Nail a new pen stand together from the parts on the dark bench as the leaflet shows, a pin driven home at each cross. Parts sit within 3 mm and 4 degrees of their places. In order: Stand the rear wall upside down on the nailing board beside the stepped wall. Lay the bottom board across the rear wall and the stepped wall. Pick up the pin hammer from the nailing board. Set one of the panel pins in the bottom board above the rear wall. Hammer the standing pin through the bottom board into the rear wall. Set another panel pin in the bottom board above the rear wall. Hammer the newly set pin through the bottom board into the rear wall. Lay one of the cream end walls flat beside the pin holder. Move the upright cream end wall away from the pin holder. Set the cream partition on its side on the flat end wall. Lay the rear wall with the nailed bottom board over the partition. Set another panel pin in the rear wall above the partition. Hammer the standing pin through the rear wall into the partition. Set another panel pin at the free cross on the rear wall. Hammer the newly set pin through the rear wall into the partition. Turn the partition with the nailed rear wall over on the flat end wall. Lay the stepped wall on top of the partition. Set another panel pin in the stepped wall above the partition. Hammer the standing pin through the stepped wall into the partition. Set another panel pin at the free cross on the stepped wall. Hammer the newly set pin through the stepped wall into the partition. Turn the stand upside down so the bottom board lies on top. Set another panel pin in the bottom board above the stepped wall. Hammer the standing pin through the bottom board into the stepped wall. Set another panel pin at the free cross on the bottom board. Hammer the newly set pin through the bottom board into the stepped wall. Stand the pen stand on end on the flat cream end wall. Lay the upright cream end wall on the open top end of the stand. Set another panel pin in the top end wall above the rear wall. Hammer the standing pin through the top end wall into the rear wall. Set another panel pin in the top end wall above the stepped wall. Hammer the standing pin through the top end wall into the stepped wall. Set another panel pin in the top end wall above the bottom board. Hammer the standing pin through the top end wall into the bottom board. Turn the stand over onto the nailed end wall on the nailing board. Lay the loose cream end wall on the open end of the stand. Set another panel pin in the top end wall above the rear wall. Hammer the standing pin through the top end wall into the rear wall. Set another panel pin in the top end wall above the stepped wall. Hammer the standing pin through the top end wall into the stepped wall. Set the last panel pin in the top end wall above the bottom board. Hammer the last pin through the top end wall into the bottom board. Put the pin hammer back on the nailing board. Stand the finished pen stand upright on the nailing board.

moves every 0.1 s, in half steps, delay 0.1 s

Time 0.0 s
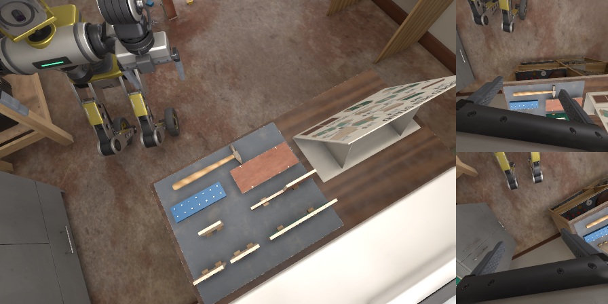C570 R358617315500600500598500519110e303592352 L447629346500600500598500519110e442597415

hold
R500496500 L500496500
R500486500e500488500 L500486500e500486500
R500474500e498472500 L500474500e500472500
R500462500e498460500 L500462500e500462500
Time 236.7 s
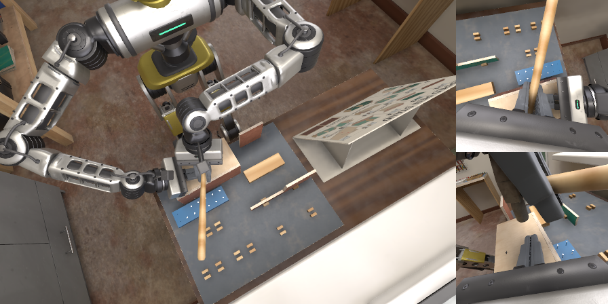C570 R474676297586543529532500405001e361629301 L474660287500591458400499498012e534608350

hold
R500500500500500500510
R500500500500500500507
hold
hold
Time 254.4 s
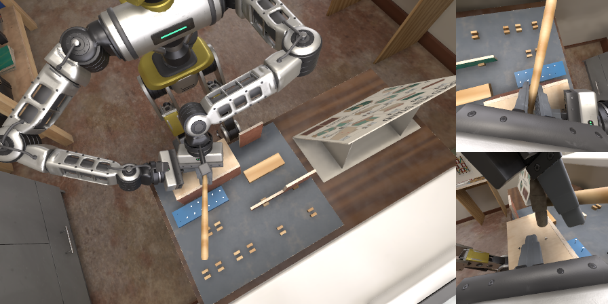C570 R471676303587541529532499405000e357631304 L474662286500589454400499496013e534611350

L502558500
hold
hold
hold
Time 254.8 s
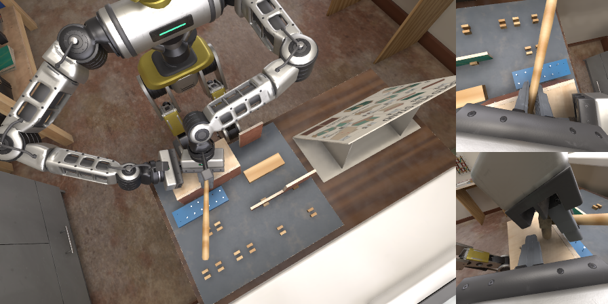C570 R471676304587541529532499405000e357631304 L474674286500589455400498497013e534617350

L498502502
L497500505500500498500
L496506503
L498512500
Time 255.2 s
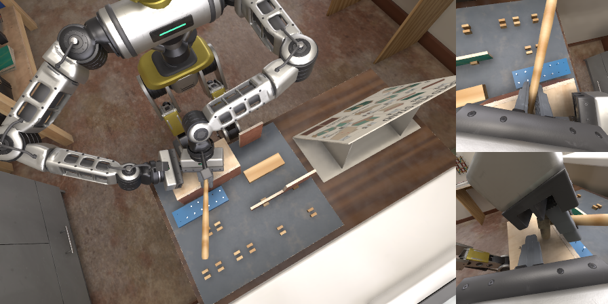C570 R471676304587541529532499405000e357631304 L474674286500589455400499497012e534617350

L500514500
hold
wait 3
L504504497
L506496491
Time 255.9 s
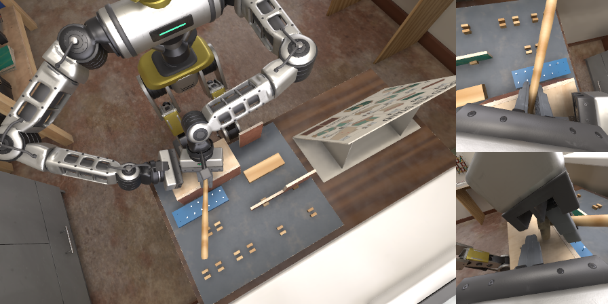C570 R471676304587541529532499405000e357631304 L474674286500590456400499497012e534617350

L511496482
L512498479498500500500
L507498486
L503500495
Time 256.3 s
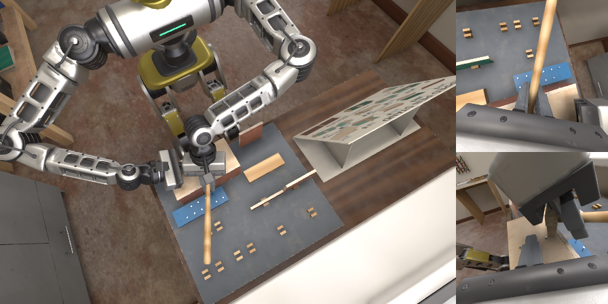C570 R471676304587541529532499405000e357631304 L476674283500589455400499497012e534617350

L500506500
L500514500
L500514500
L500514500
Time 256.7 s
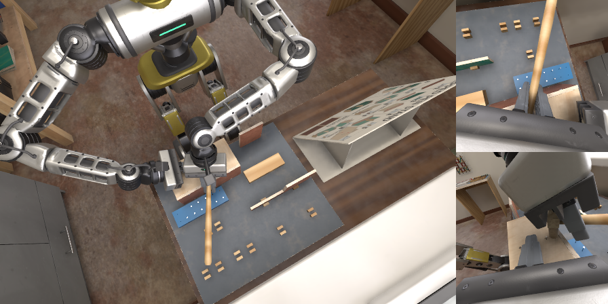C570 R471676304587541529532499405000e357631304 L476675282500589455400499497012e533618350

hold
hold
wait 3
L497492507
L494468511
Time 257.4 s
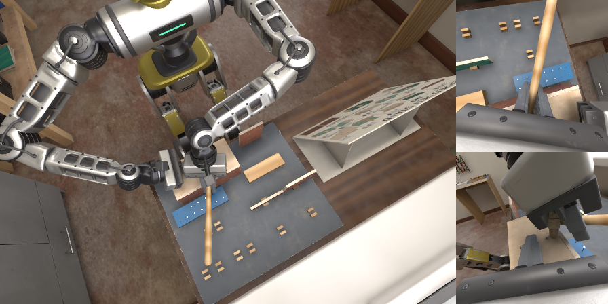C570 R471676304587541529532499405000e357631304 L476675282500589455400499497012e533618350

L491436514
L489422518
L491432518
L494452511
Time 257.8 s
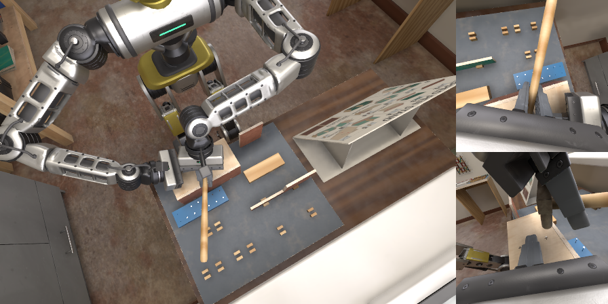C570 R471676304587541529532499405000e357631304 L474665285500589455400499497012e534612350

L497474505
L498508502
L508610498
L514676497
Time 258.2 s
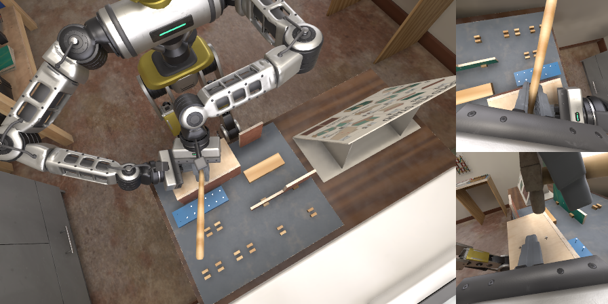C570 R471676304587541529532499405000e357631304 L473659287500589455400499497012e534609350

L504544499e502518502
L497414507e500442500
L498492492
L508616498
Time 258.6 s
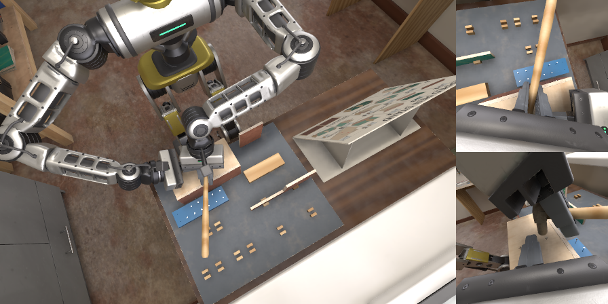C570 R471676303587541529532499405000e357631304 L474667287500589455400499497013e535613350

L504538501
L499416506
L496492493
L506616501
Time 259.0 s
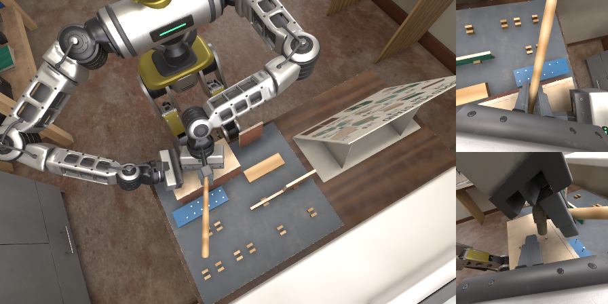C570 R471676303587541529532499405000e357631304 L474667287500589455400499497013e535613351

L504538501e500514500
L499404506e500436500
hold
L496490501
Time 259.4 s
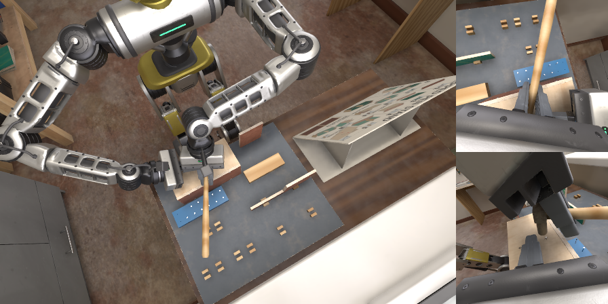C570 R471676303587541529532499405000e357631304 L474666287500589455400499497013e535612350

L503560495
L503570493
L500554498
L500532500
